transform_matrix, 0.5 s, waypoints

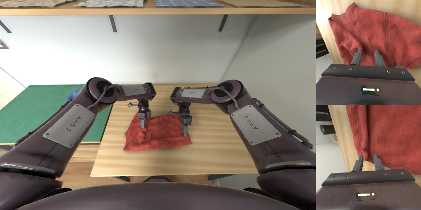R 441 -177 835, -58 -7 -81, 80 11 -59, 31. L 500 96 839, -42 4 -91, 90 -13 -42, 37. Base. Head 0 50. Camera 135 -1 1487, 64 0 -77, 0 -100 0
right matrix: -0.129 0.802 -0.584 0.441 0.992 0.106 -0.073 -0.177 0.003 -0.588 -0.809 0.835; gripper: 0.031
left matrix: 0.129 0.899 -0.418 0.500 0.991 -0.125 0.036 0.096 -0.020 -0.419 -0.908 0.839; gripper: 0.037
base: 0.000 0.000 0.000
head: -0.001 0.871

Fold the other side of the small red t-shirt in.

right matrix: -0.131 0.930 -0.342 0.492 0.991 0.124 -0.044 -0.170 0.001 -0.345 -0.939 0.879; gripper: 0.034
left matrix: 0.132 0.970 -0.204 0.541 0.991 -0.131 0.017 0.108 -0.010 -0.205 -0.979 0.882
